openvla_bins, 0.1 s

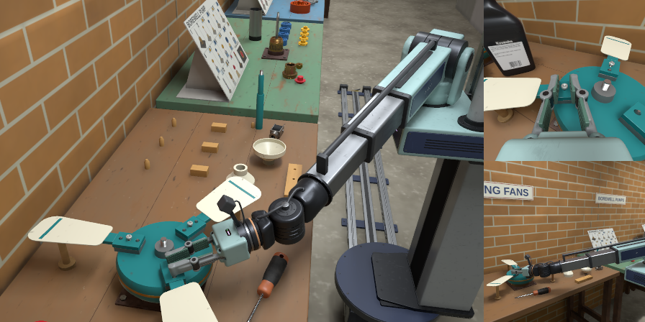R -124 190 827, -93 32 -18, -33 -52 78, 18. Base. Camera 1601, 2 -84 -54

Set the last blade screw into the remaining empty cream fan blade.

128 127 127 128 128 128 68 128 128 128
